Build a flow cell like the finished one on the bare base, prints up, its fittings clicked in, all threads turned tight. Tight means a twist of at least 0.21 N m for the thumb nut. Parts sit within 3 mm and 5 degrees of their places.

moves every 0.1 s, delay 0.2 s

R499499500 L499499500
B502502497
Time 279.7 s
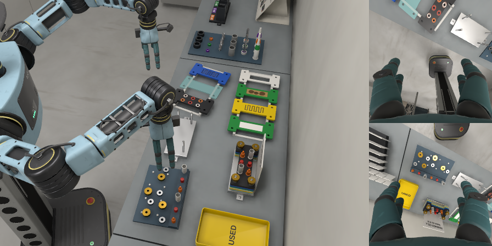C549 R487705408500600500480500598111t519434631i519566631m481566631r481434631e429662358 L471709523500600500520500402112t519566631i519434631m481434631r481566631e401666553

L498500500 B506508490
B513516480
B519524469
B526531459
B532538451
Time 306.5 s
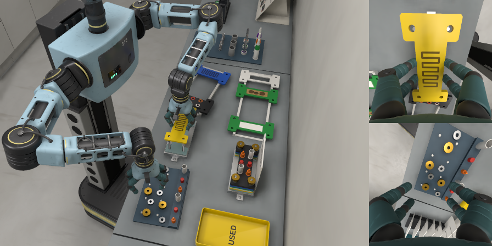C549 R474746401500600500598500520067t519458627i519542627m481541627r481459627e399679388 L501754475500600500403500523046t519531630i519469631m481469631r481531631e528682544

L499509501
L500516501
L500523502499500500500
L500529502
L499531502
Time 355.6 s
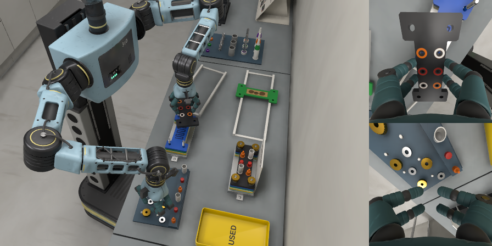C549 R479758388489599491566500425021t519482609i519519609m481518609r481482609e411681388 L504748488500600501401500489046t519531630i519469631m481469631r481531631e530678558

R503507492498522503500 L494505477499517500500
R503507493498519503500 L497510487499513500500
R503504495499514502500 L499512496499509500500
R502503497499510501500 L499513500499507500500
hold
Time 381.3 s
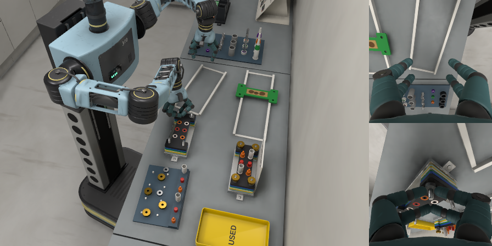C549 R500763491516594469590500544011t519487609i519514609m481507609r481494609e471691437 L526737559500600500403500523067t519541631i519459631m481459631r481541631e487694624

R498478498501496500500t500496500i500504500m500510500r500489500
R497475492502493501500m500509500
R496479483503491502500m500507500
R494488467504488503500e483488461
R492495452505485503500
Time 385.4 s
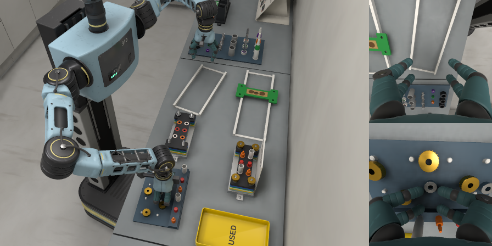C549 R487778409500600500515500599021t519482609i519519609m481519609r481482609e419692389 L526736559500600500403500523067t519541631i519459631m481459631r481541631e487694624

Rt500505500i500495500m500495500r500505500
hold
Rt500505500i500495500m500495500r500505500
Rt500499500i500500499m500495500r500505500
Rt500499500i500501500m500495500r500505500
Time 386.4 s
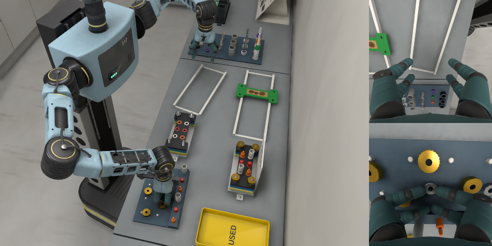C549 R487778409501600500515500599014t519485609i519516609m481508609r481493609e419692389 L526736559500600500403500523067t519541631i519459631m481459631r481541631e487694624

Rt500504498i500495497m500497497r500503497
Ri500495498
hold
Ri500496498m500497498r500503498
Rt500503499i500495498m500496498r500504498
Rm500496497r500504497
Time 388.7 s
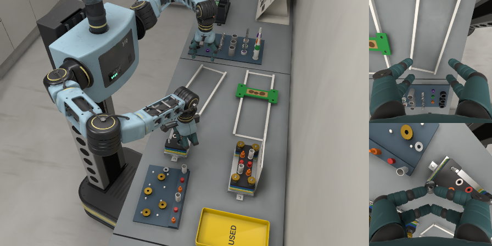C549 R505753453499600499457500590010t519487609i519513609m481506608r481494608e449683403 L526737559500600500403500523067t519541631i519459631m481459631r481541631e487695624

R500513502
hold
hold
R498500500
hold
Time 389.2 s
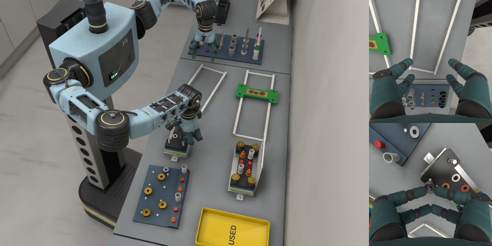C549 R507757458500600499448501585009t519487609i519513609m481506608r481494608e453684407 L526736559500600500403500523067t519541631i519459631m481459631r481541631e487695624

hold
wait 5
R499501499
R499502499
R499504499
R499506500
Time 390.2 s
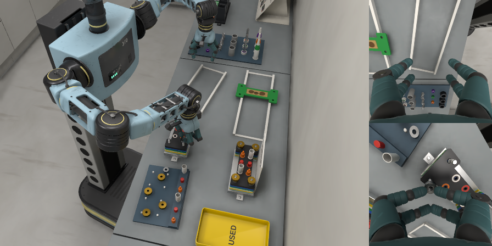C549 R507757458500600499448501585009t519487609i519513609m481506608r481494608e453685407 L526737559500600500403500523067t519541631i519459631m481459631r481541631e487695624

R499511500
R499516500
R499516500
R499513500
hold
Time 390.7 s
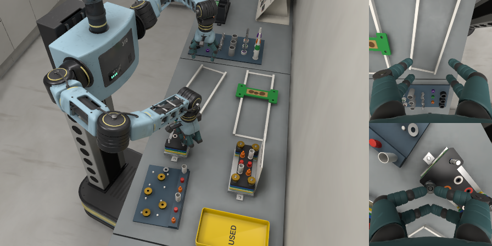C549 R508761458500600499448501585009t519487609i519513609m481506608r481494608e453686407 L526737559500600500403500523067t519541631i519459631m481459631r481541631e487695624

hold
hold
Ri500494495
hold
hold
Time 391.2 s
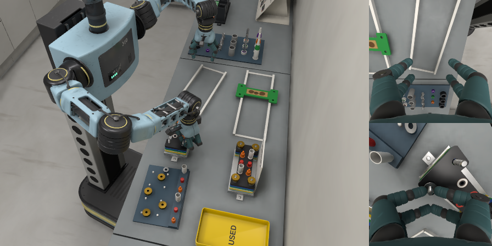C549 R508764458500600499448501585009t519487609i519513609m481506608r481494608e454688407 L526736559500600500403500523067t519541631i519459631m481459631r481541631e487695624

R498500499t500502499i500497498m500498499r500502499
R498501499t500501500i500500501m500501500r500501500
Rt500498500i500503501m500502500r500498500
R499499500500499500500t500495500i500505501m500504500r500496500
R498488499500496500500t500494500i500506500m500510500r500489500
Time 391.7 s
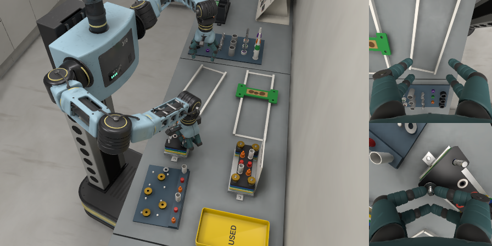C549 R507765458500600499448501585010t519487609i519513609m481507609r481494609e454688407 L526737559500600500403500523067t519541631i519459631m481459631r481541631e487695624

R497478498500492500500t500497500i500503500r500489500
R494472495500488500500t500499500m500507500
R490473491500485500500r500496500
R485481486500483500500
R481490481500482500500e481493485
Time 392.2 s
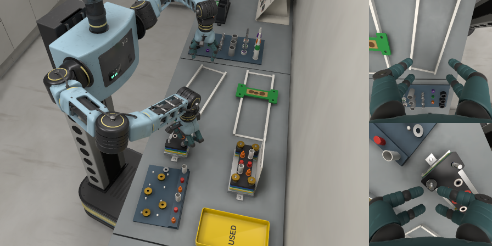C549 R507758457500600499440501580020t519482609i519518609m481517609r481482609e452686406 L526737559500600500403500523067t519541631i519459631m481459631r481541631e487695624

R474505475500481500500e474497481
R468516469500480500500
R466523467500481501500
R468522468500483501500
R475518475500487501500
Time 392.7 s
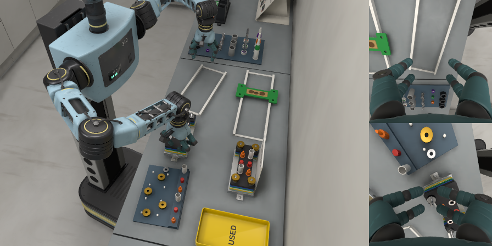C549 R497758447501600500421501561020t519482609i519518609m481518609r481482609e443684399 L526737559500600500403500523067t519541631i519459631m481459631r481541631e487695624

R482513483500491500500
R490507491500495500500
hold
R498501499
hold
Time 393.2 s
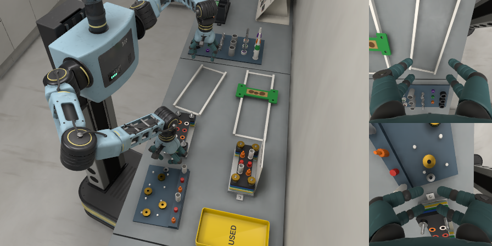C549 R489764439501600500412500548020t519482609i519518609m481518609r481482609e432687393 L526736559500600500403500523067t519541631i519459631m481459631r481541631e487695624

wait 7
R499510500
R499521501
R499531501
R499533501
R499529500e508509504
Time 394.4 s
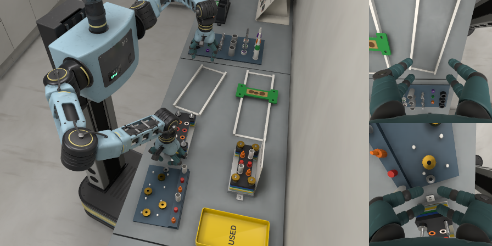C549 R489767439500600500412500548020t519482609i519518609m481518609r481482609e432688393 L526736559500600500403500523067t519541631i519459631m481459631r481541631e487695624

R499521500e507507504
R499511500
hold
R499501500
Rt500505500i500495500m500495500r500505500
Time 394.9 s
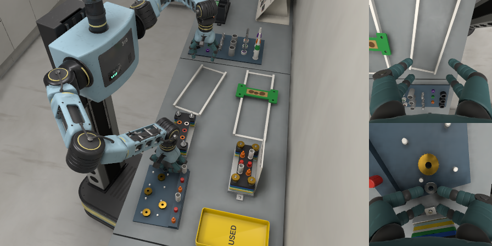C549 R489778439500600500412500548020t519482609i519518609m481518609r481482609e435692394 L526736559500600500403500523067t519541631i519459631m481459631r481541631e487694624

hold
Rt500505500i500495500m500495500r500505500
Rt500500499i500500499m500495500r500505500
Ri500501499m500495500r500505500
Rt500499500m500495500r500505500
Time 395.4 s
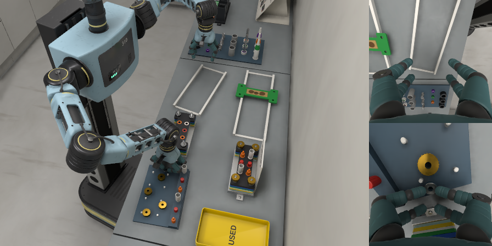C549 R489778439500600500412500548012t519486609i519515610m481514609r481486609e435693394 L526736559500600500403500523067t519541631i519459631m481459631r481541631e487694624

Rm500495500r500505500
Rm500495500r500505500
Ri500499500m500499500r500501500
Rt500503499i500496499m500498498r500502498
Rt500504498i500495498m500497497r500503497
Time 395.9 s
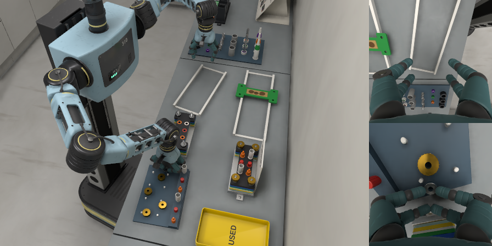C549 R489778439500600500412500548014t519485609i519516609m481507609r481493609e435693394 L526736559500600500403500523067t519541631i519459631m481459631r481541631e487694624

hold
Ri500496498m500496498r500504498
Rt500503499m500496498r500504498
Rt500503498i500495497m500496497r500504497
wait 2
R499486501
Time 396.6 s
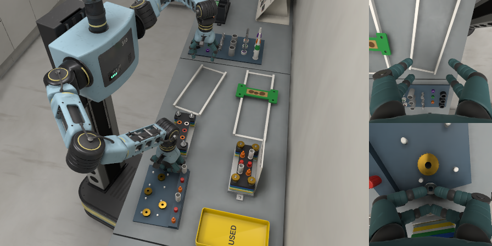C549 R489778439500600500412500548010t519487608i519513608m481506608r481494608e435692394 L526736559500600500403500523067t519541631i519459631m481459631r481541631e487694624

R499471504
R500454511
R501446521
R503446534
R504452545e527478516
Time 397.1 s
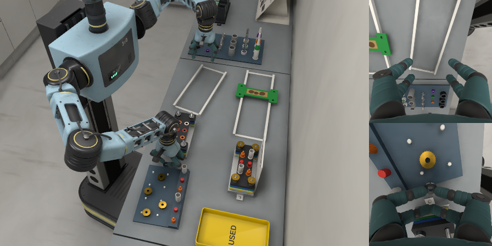C549 R489768441501600500412501548010t519487608i519513608m481506608r481494608e434690394 L526736559500600500403500523067t519541631i519459631m481459631r481541631e487694624

R505463548
R504475544
R503491533
R501506521
R500515510
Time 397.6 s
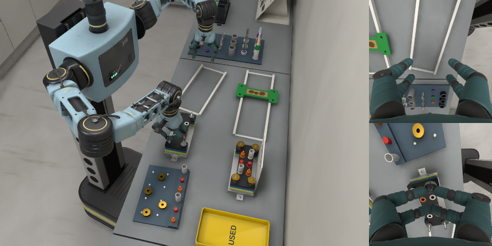C549 R491752458500600499412501548010t519487608i519513608m481506608r481494608e443681399 L526737559500600500403500523067t519541631i519459631m481459631r481541631e487694624

R499518504
R499513501
hold
hold
hold
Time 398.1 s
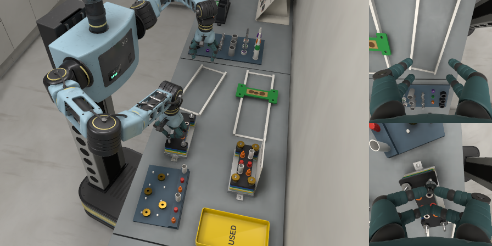C549 R492757463500600500412500548010t519487608i519513608m481506608r481494608e448684402 L526736559500600500403500523067t519541631i519459631m481459631r481541631e487694624

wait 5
R499501499
R499502499
R499504499
R498507500
R498512500
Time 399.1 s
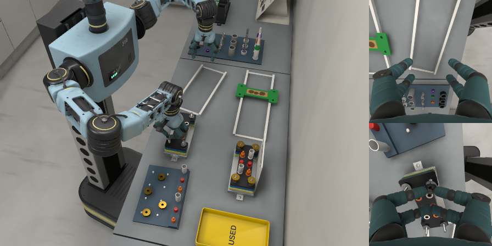C549 R492757462500600500412500548010t519487608i519513608m481506608r481494608e448684402 L526737559500600500403500523067t519541631i519459631m481459631r481541631e487694624

R498516500
R499516499
R499512499
R499507500
hold
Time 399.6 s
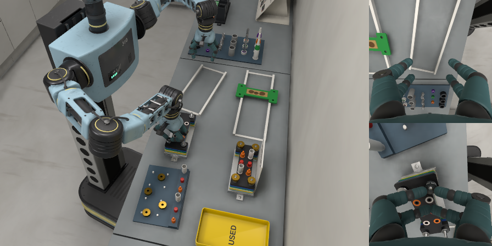C549 R492763462500600500412500548010t519487608i519513608m481506608r481494608e449687403 L526737559500600500403500523067t519541631i519459631m481459631r481541631e487694624

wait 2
R499500499t500502499i500496498m500497498r500503498
Rt500501499i500499499m500499499r500501499
R499501499t500499500i500501500m500501500r500499500
R498498500t500497500i500504500m500503500r500497500
R498488500t500494500i500506500m500505500r500495500e500491501
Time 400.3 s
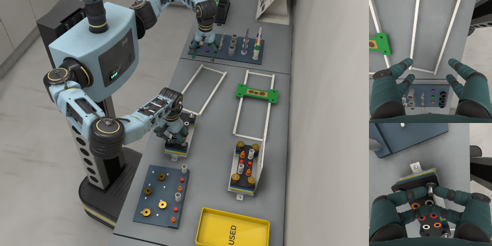C549 R492764462500600500412500548010t519487608i519513608m481506608r481494608e449688403 L526737559500600500403500523067t519541631i519459631m481459631r481541631e487694624

R498475499t500496500i500504500m500511500r500490500 Le500498501
R498466497t500498501i500502501
R497465494t500499501m500507501r500493501
R496473491
R496483489
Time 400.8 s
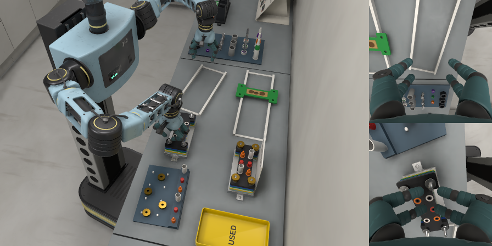C549 R492758462501600500412501548020t519482608i519518608m481515608r481485608e448684402 L526737559500600500403500523067t519541631i519459631m481459631r481541631e487694624

R497492491
R498497495
hold
hold
hold
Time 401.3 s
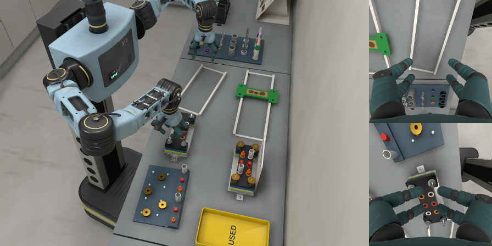C549 R491751459500600500412500548021t519482609i519519609m481518609r481482609e444681400 L526736559500600500403500523067t519541631i519459631m481459631r481541631e487694624

Rt500495507i500505507m500506507r500495507
Rt500481518i500520518m500520518r500480518
Rt500466521i500536521m500537521r500464521
Rt500462513i500537515m500537515r500463515
Ri500530505m500529505r500470505
Rt500486500i500516500m500516500
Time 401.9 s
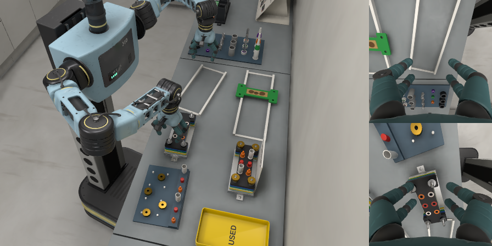C549 R491751459500600500412500548073t519454630i519544629m481544629r481456629e444681400 L526737559500600500403500523067t519541631i519459631m481459631r481541631e487694624

hold
hold
R498493497500498500500
R497487494500495500500
R495488485500492500500
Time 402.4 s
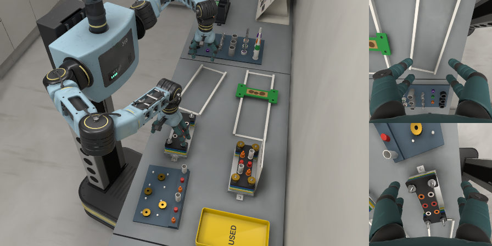C549 R491751459500600500412500548111t519434631i519566631m481566631r481434631e444681400 L526737559500600500403500523067t519541631i519459631m481459631r481541631e487694624

R492495475500490500500t500506500i500494500m500494500r500506500
R489506462500488500500t500512500i500488500m500488500r500512500
R486515453500486500500i500488500m500488500r500512500
R485519449500485500500t500510499i500489500m500489500r500511500
R485520450500485500500t500510500i500489500m500489500r500511500e462508485
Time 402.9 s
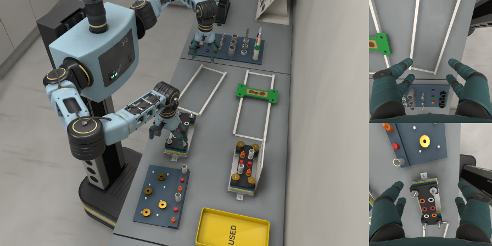C549 R489749450500600500407500536099t519443632i519558631m481558631r481442631e438680396 L526737559500600500403500523067t519541631i519459631m481459631r481541631e487694624

R487519458499487500500t500511500i500489500m500489500r500511500
R490516468499490500500t500511500i500489500m500489500r500511500
R494515481499493500500t500511500i500489500m500489500r500511500
R497513491t500511500i500489500m500489500r500511500
R499510497t500512500i500489500m500489500r500512500
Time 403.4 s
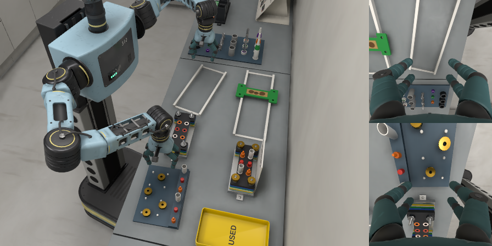C549 R484757432500600500402500517066t519459631i519542631m481542631r481458631e423684390 L526736559500600500403500523067t519541631i519459631m481459631r481541631e487693624

R499505500500499500500t500510500i500488500m500488500r500512500
Rt500504499i500494499m500494499r500505499
Rt500503500i500496500m500496500r500504500
Rt500504499i500496499m500496499r500504499
Rt500507498i500491498m500491498r500509498
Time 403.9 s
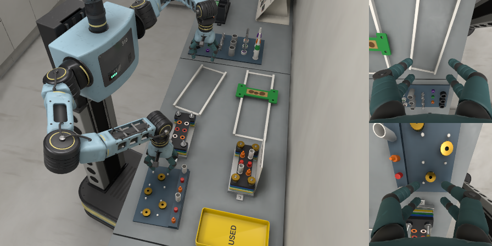C549 R484760430500600500401500514039t519473631i519528631m481528631r481472631e422686389 L526736559500600500403500523067t519541631i519459631m481459631r481541631e487693624

Rt500501500i500499500m500498500r500502500
Rt500498501
Rm500503501
hold
Rr500499500
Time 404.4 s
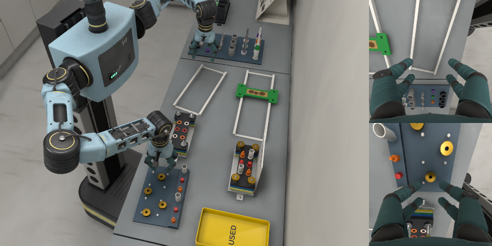C549 R484760430500600500401500514033t519475631i519525631m481525631r481476631e422686389 L526736559500600500403500523067t519541631i519459631m481459631r481541631e487693624

R499504501
R499513501
R499524502
R499531501
R499531501
R499524500
R498516500
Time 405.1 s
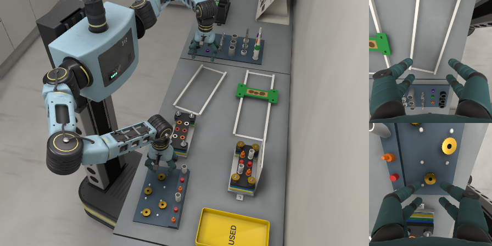C549 R484767431500600500401500514034t519475631i519525631m481525631r481475631e423688390 L526736559500600500403500523067t519541631i519459631m481459631r481541631e487693624

hold
hold
hold
R499500500t500511500i500489500m500489500r500510500
Rt500503499i500496499m500496499r500504499
